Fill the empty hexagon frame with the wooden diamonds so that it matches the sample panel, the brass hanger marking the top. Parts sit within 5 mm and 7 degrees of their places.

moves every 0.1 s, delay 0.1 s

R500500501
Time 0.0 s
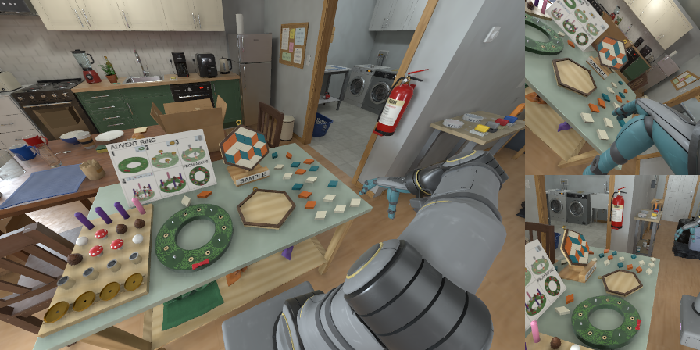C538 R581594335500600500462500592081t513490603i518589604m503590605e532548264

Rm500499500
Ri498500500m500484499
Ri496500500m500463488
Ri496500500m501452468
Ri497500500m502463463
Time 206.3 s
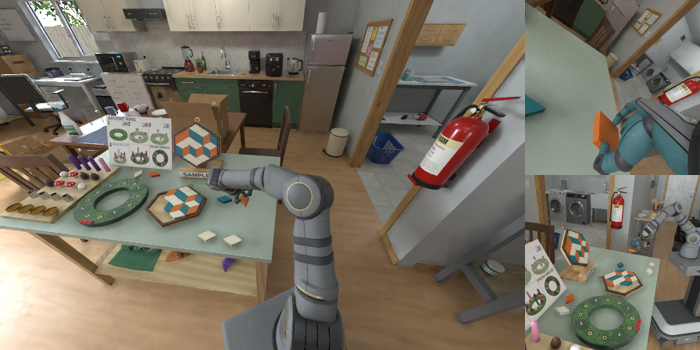C538 R478636379500600502572499569021t514516591i514561592m506537555e522565315

B513554471
B515560468
B517564465
B518569463
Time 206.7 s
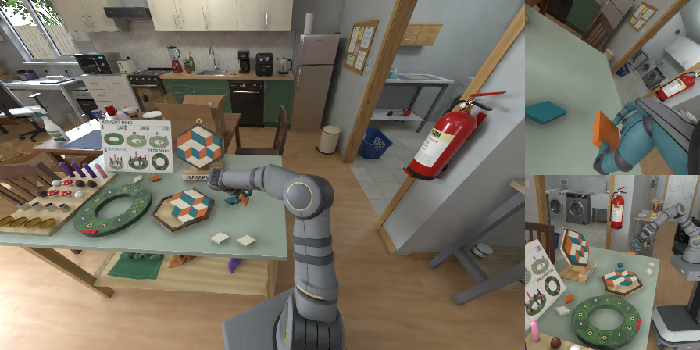C538 R478636379500600502572499569021t514516591i514561592m506537555e520565314

B519571461
B519574460
B520575459
B520576458
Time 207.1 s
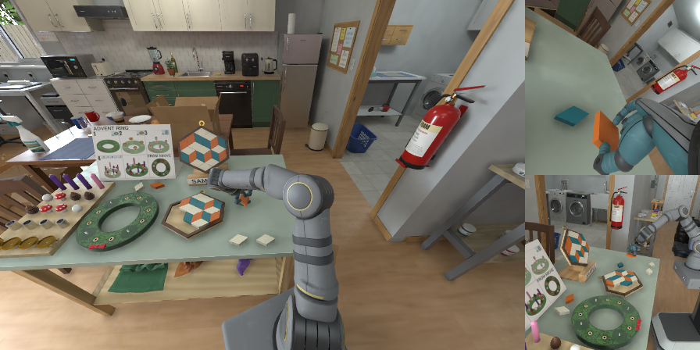C538 R478636379500600502572499569021t514516591i514561592m506537555e522565315

B520576458
B520575459
B519573460
B519570462
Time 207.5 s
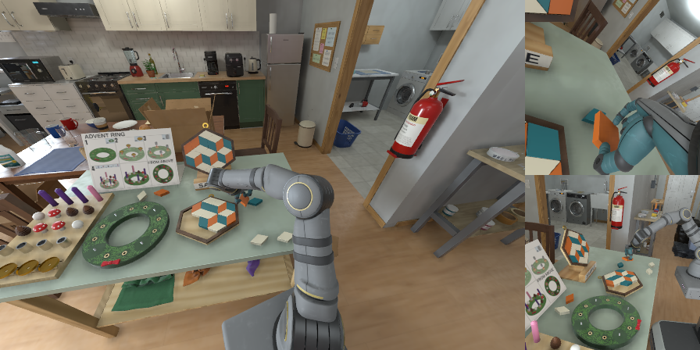C538 R478636379500600502572499569021t514516591i514561592m506537555e522565315

B517567464
B516563466
B515558468
B513552471
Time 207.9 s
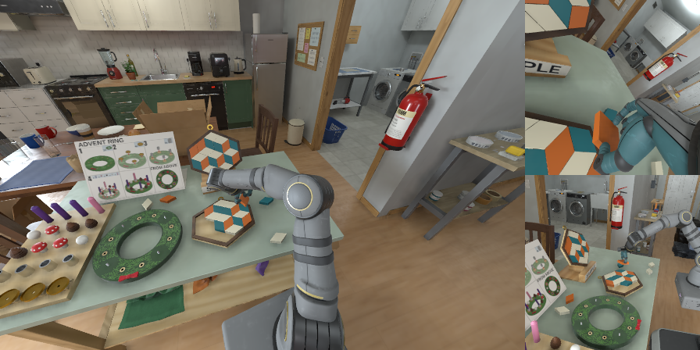C538 R478636379500600502572499569021t514516591i514561592m506537555e523565315

B511546475
B509539479
B508532483
B506524487
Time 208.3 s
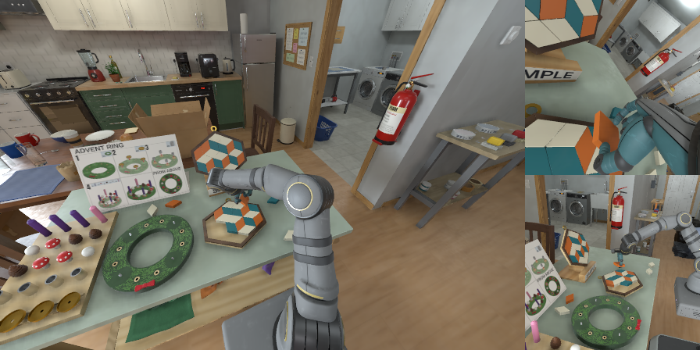C538 R478636379500600502572499569021t514516591i514561592m506537555e523565315

B504516491
B502508496
hold
hold
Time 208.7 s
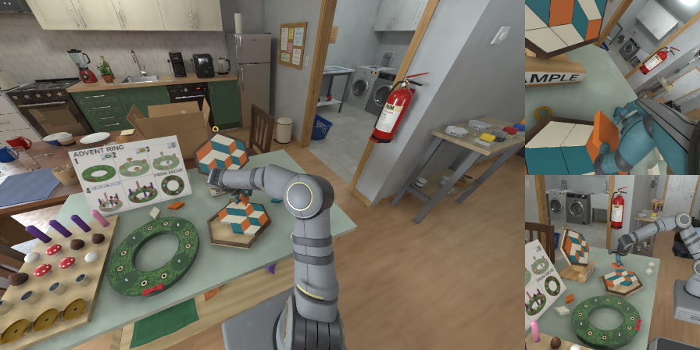C538 R478636379500600502572499569021t514516591i514561592m506537555e523565315

hold
hold
R491502495500503500500
R480506489500507500500
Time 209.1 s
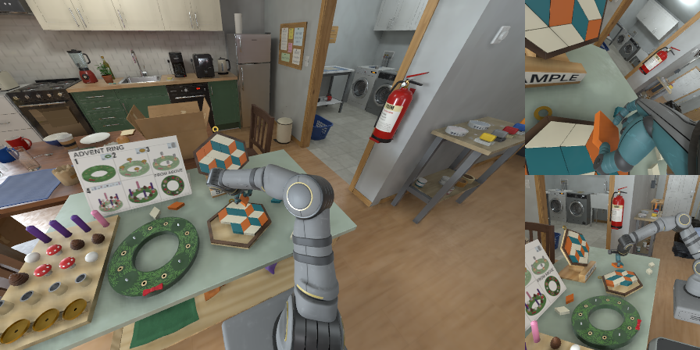C538 R478636379500600502572499569021t514516591i514561592m506537555e522565315

R463511480501513501500
R452514474501517501500
R445516470501520501500e454527514
R445517470501520500500e452531511
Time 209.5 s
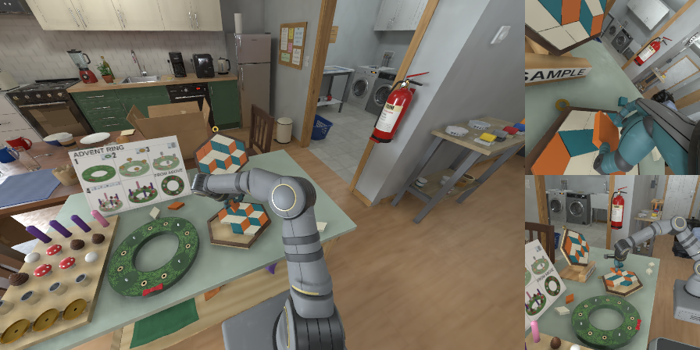C538 R466640372499600503581499558021t514516591i514561592m506537555e514568318

R451516473500517500500e455531507
R460515477500514501500e462526502
R473514484500509501500e474520501
R485513491501506501500
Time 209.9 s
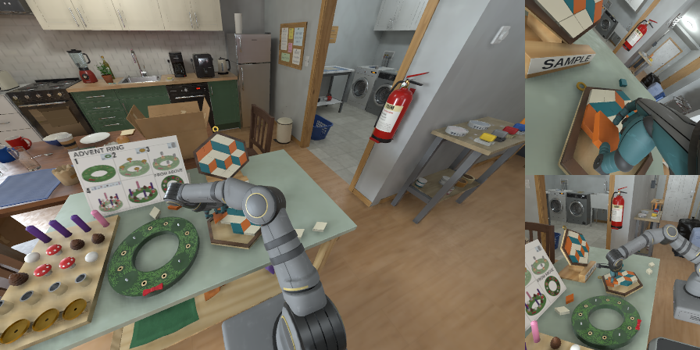C538 R450645363500600503591499541021t514516591i514561592m506537555e499578320

R494510497
hold
hold
hold
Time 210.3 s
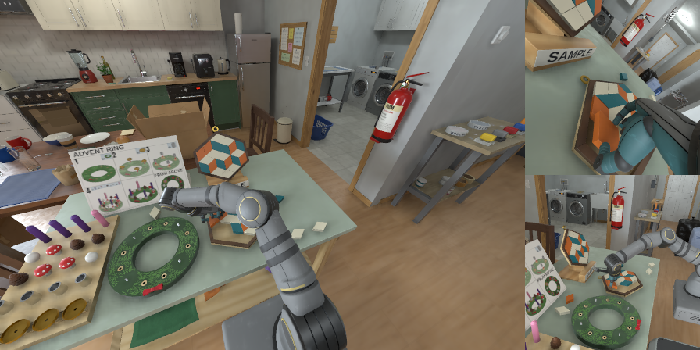C538 R447648362499600504593499537021t514516591i514561592m506537555e495582321

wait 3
R501503500499500500500
R502507500
R502509501498500499500
R502507503
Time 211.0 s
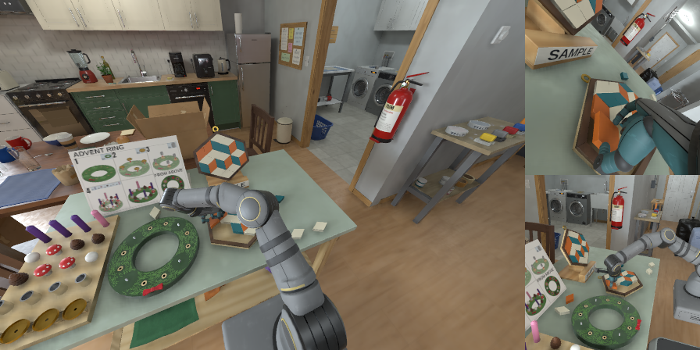C538 R447650361499600503593499537021t514516591i514561592m506537555e495582321

R502504503
R502502503
R501502502
R501503501
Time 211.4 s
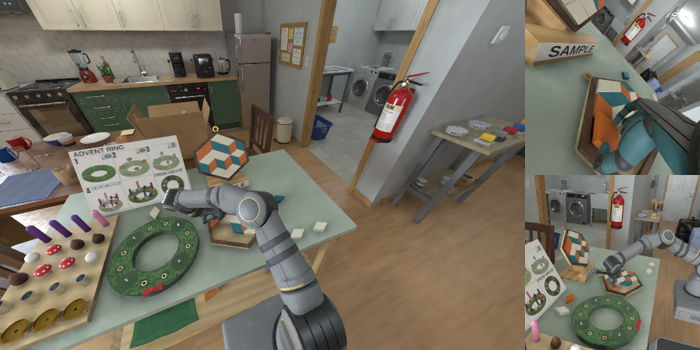C538 R448651362500600502593499538021t514516591i514561592m506537555e495584321

R501504500
R501504500
hold
R500501502
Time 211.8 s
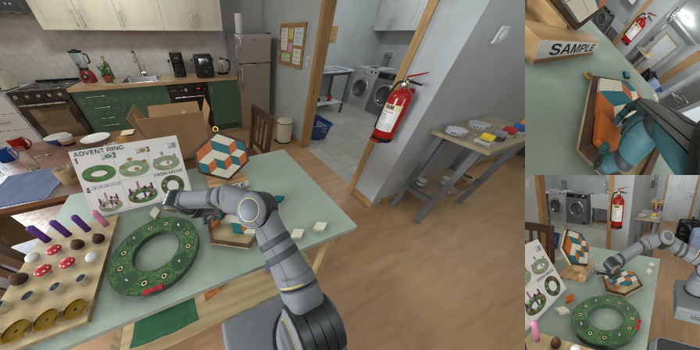C538 R448653362500600502593499538021t514516591i514561592m506537555e494584322

hold
hold
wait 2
Rt500502499i500498499
Rt500501500i500499500
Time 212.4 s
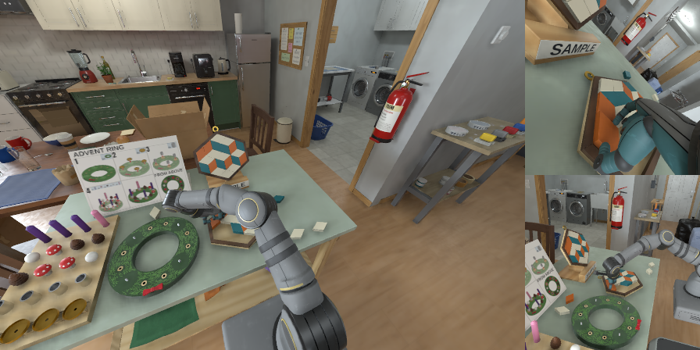C538 R448653363500600502593499537021t514516591i514561592m506537555e494585322

Rt500499500i500501500
Rt500498500i500502500
Rt500497500i500503500
R501497500t499497500i499505500m500500503
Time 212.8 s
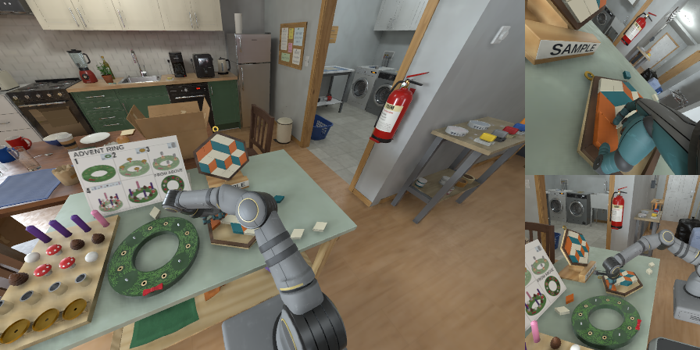C538 R448653363500600502593499538023t514514591i514563592m506537555e494585322

R501489501m500500505
R500479503500499500500m500500505
R500472512500493500500m500500504
R500471523500487500500m499500503
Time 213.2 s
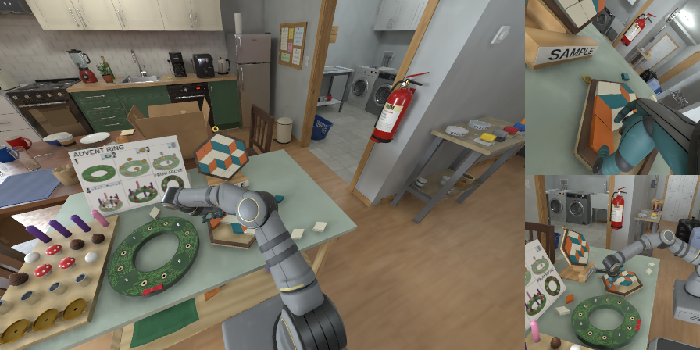C538 R448650363500600502593499538027t513512591i513567592m506537559e494583321

R501476534500481500500
R501482539500479500500
R501487539500479500500e507503506
R501489537500480500500
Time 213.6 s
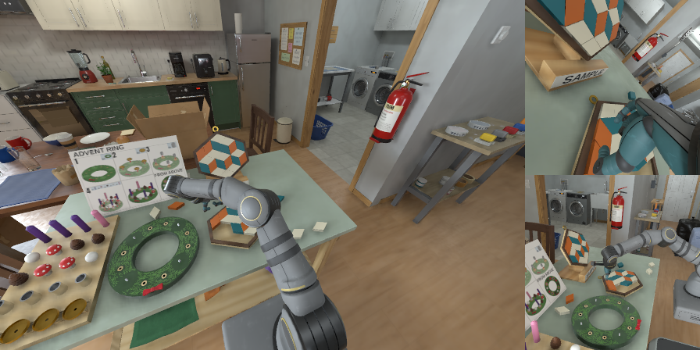C538 R447641374500600502583499556027t513512591i513567592m505537562e496581321

R501492532500482500500
R500493527500485500500
R500495520500489500500
R501496514500492500500
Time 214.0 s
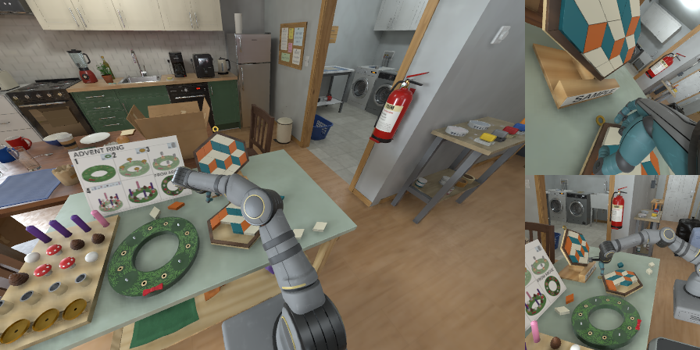C538 R447639383500600501571499571027t513512591i513567592m505537562e498582322

R501498508
hold
hold
hold
hold
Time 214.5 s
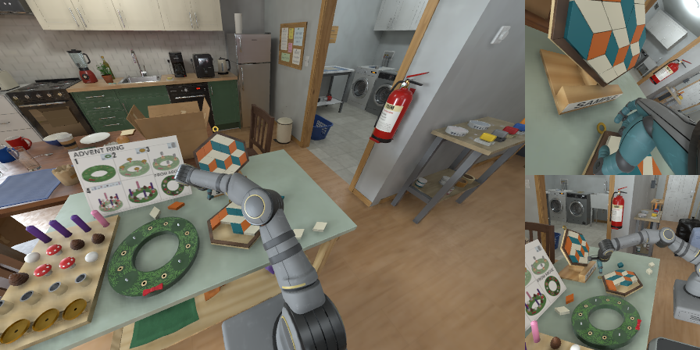C538 R447638387500600501566499576027t513512591i513567592m505537562e498583323

B501506500
B502517500
B504530500
B506542500
B508552500
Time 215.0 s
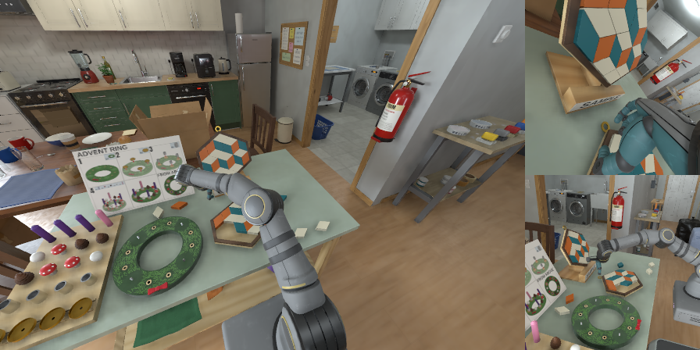C538 R447638387500600501566499576027t513512591i513567592m505537562e497583323

B509561501
B509566501
B510570500
B510571500
